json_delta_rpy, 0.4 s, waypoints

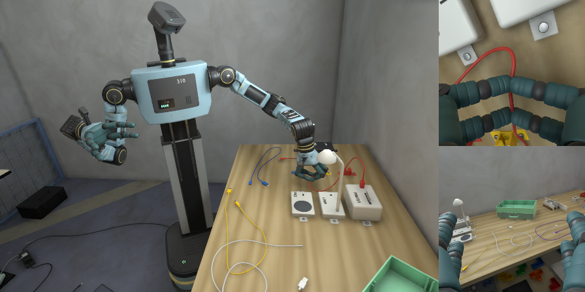R 462 -207 341, 73 68 -6, 67 -73 -11, 112, tips 19 -66 131, 19 66 131, -19 66 131, -19 -66 131. L 463 452 26, 17 15 -97, -73 -64 -22, 0, tips 19 5 107, 19 -6 109, -19 -6 109, -19 5 108. Base. Camera 1203 -48 617, -89 17 -43, 24 96 -11

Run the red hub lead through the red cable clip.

{"right": {"position": {"x": -0.5, "y": 0.3, "z": 0.2}, "rotation": {"roll": 0.0, "pitch": -0.1, "yaw": 0.0}}, "left": {"position": {"x": -45.2, "y": 124.0, "z": 34.6}, "rotation": {"roll": 5.2, "pitch": -8.2, "yaw": 17.1}, "thumb": {"thumb_x": 0.0, "thumb_y": -10.7, "thumb_z": -8.3}, "index": {"index_x": 0.0, "index_y": 17.5, "index_z": -16.9}, "middle": {"middle_x": 0.0, "middle_y": 17.0, "middle_z": -15.7}, "ring": {"ring_x": 0.0, "ring_y": -15.9, "ring_z": -14.2}}, "base": {"forward": 0.1, "left": 0.1, "turn_left": 0.0}}
